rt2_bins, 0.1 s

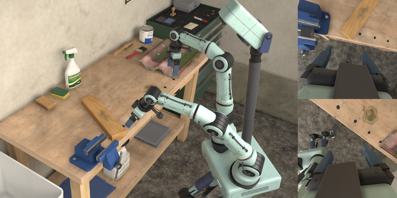R 147 -475 234, 0 0 -100, 0 -100 0, 94. L 449 -117 194, 26 -40 -88, -69 -71 12, 94. Camera 747 1140 1268, -23 -77 -59, -97 23 7

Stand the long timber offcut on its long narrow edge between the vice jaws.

0 128 128 128 128 128 128 0 136 119 119 124 122 116 0
